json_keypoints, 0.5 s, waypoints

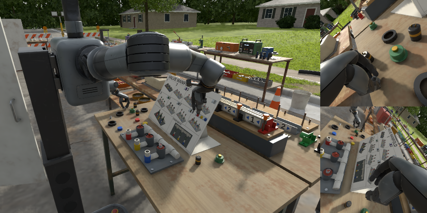R 460 -301 307, 0 0 -100, 45 89 0, 25, tips 17 26 124, 25 67 124, 6 67 125, -13 40 66. L 444 537 25, 0 -1 -100, -100 7 0, 11, tips 17 -34 124, 25 -62 125, 6 -60 125, -13 -40 64. Base. Camera -114 -903 665, 49 78 -39, 85 -53 0
{"right": {"points": [460.9, -301.2, 427.0, 450.4, -321.4, 307.0, 470.3, -281.5, 306.9], "thumb": [17.1, 26.3, 123.9], "index": [25.4, 67.5, 124.5], "middle": [5.6, 67.4, 124.9], "ring": [-13.1, 40.1, 66.2]}, "left": {"points": [443.7, 538.5, 144.6, 428.4, 538.5, 24.6, 459.2, 536.4, 24.6], "thumb": [17.4, -33.7, 124.0], "index": [24.9, -62.4, 124.5], "middle": [5.6, -59.8, 125.2], "ring": [-13.2, -40.1, 64.0]}, "base": [0.0, 0.0, 0.000]}

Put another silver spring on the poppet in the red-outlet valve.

{"right": {"points": [461.2, -301.0, 426.8, 450.7, -321.2, 306.9, 470.7, -281.3, 306.7], "thumb": [17.1, 25.6, 124.0], "index": [25.8, 66.8, 124.5], "middle": [5.6, 67.5, 124.9], "ring": [-13.2, 40.0, 66.2]}, "left": {"points": [428.4, 461.8, 185.0, 418.8, 462.9, 65.0, 438.5, 459.3, 65.1], "thumb": [16.9, -38.9, 122.8], "index": [24.9, -59.6, 123.5], "middle": [5.6, -56.2, 124.0], "ring": [-13.2, -40.7, 61.9]}}
